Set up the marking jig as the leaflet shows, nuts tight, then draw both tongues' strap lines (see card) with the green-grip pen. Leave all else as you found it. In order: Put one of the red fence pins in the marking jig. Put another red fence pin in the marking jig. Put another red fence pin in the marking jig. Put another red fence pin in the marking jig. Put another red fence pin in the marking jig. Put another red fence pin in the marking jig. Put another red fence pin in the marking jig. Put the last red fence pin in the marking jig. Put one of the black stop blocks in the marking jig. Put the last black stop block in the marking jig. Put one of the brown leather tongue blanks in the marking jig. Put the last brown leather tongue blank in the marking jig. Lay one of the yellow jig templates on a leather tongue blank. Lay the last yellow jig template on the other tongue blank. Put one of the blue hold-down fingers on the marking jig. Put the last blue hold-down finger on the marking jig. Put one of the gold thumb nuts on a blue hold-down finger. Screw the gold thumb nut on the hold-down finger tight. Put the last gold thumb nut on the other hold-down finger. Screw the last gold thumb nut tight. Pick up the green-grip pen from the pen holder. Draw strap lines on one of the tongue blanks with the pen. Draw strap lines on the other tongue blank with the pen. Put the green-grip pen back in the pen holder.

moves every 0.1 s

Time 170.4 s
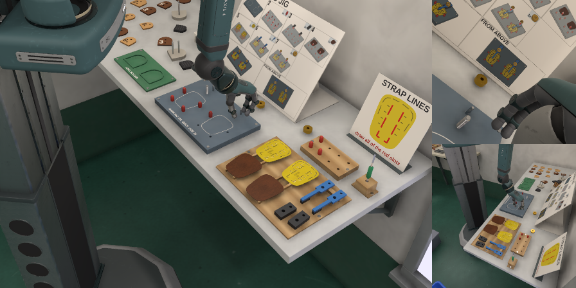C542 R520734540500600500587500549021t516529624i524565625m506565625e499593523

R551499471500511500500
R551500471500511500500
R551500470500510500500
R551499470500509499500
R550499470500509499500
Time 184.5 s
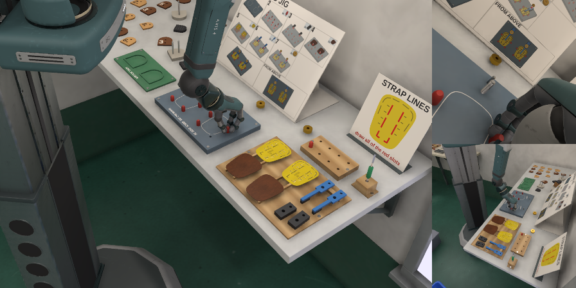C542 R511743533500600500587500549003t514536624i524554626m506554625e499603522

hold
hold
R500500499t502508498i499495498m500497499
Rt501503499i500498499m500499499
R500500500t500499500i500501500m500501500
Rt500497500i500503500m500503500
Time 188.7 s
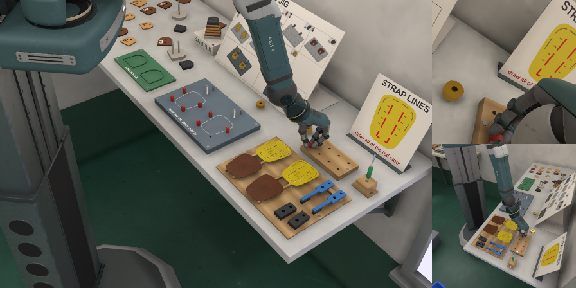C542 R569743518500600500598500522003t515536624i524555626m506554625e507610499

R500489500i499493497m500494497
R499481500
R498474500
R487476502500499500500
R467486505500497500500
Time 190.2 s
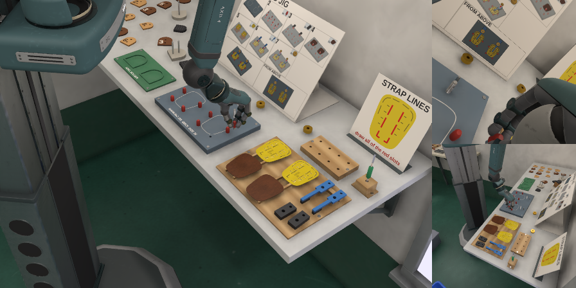C542 R513731525501600500591500542003t515536624i525554625m507554625e502592516

R457505508500492500500
R469511506500494500500
R482515504t502512496i498494498
R492516502500499501500
R498513501
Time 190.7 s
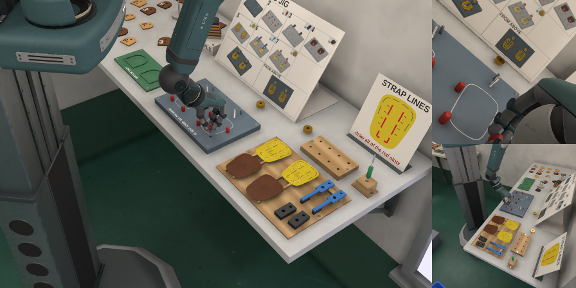C542 R498737527500600500586500550003t516537624i525555625m507554625e499600523

R500507501
R500503500
hold
R500500500
hold
hold
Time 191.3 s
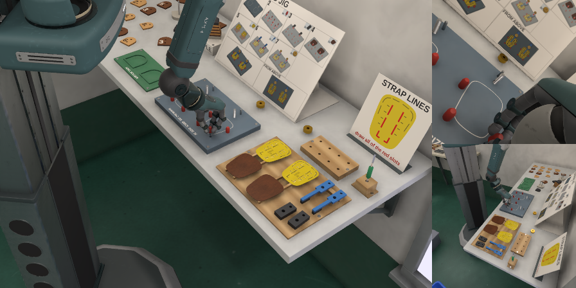C542 R498739527500600500586500550003t516537624i525555625m507554625e498602523

R500503500
R500506500501500499500
R500509500
R500511499
hold
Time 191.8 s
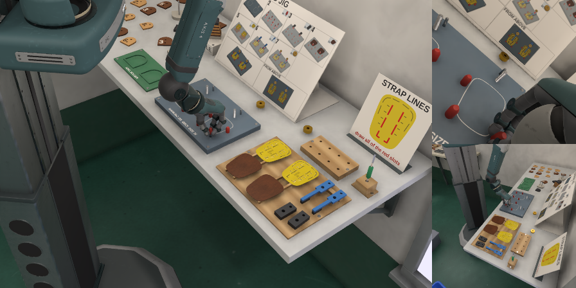C542 R499742527501600501587499550001t516537624i525555625m506552624e498605523

R500506500
Rm500498500
hold
hold
R499501499
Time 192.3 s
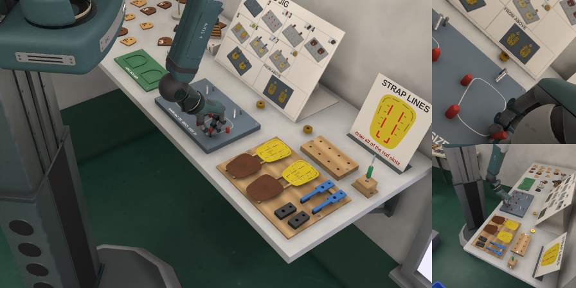C542 R498742528501600501587499550001t516537624i525555625m506552624e498605523

R499498499
R500498500
R500497500i497492497
hold
R501499499
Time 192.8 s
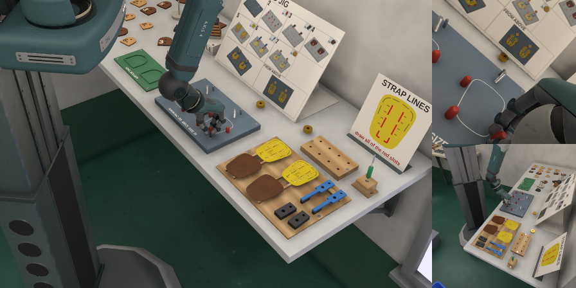C542 R498741528501600500586499550002t516537624i524555626m506552625e498604523

hold
hold
R499501500500500501500
R499503500
R500504499
R500504499
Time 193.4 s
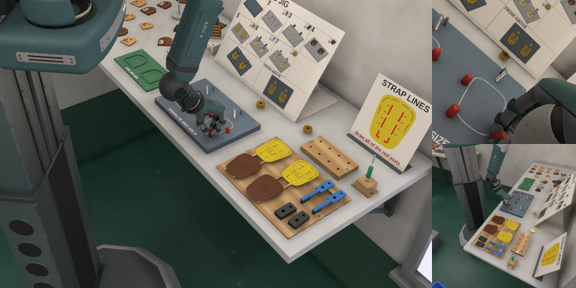C542 R498741527500600500587500550001t516537624i524555626m506552625e498605523

hold
R500503500
hold
hold
R500500500
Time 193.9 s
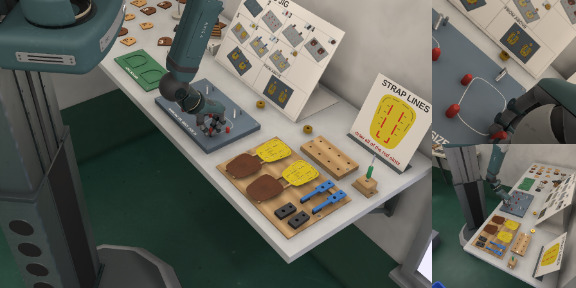C542 R498742527500600500587500550001t516537624i524555625m506552624e498605523

R500498500
R500497500
R500497499
R500498499
hold
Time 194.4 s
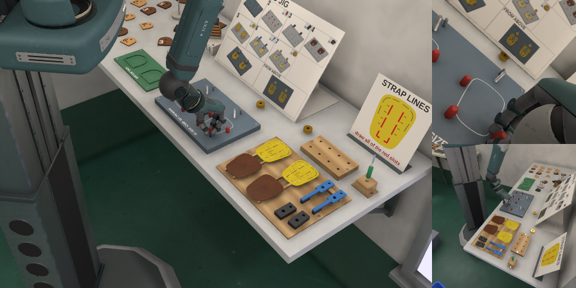C542 R498740527500600500587500550002t516537624i524555626m506552625e498604523

hold
hold
R500502500
R500504501
R500505500
R501504500500501500500
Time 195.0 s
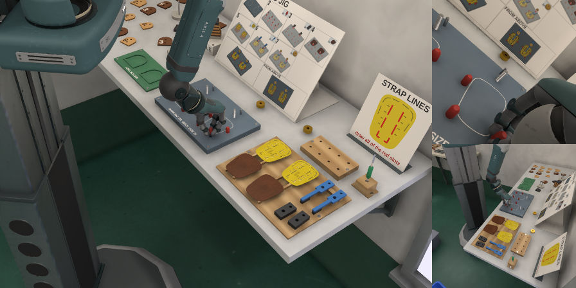C542 R498741528500600500587500550001t516537624i524555626m506552624e498605523

hold
R500504500
hold
Rt500511496m500499500
R500503500
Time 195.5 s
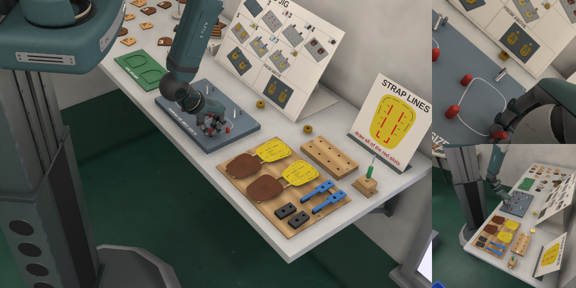C542 R498742528500600501587500549001t516537624i524555625m506552624e498605523

R500501500
R500499500
R500498500
R500497500500500500500
hold
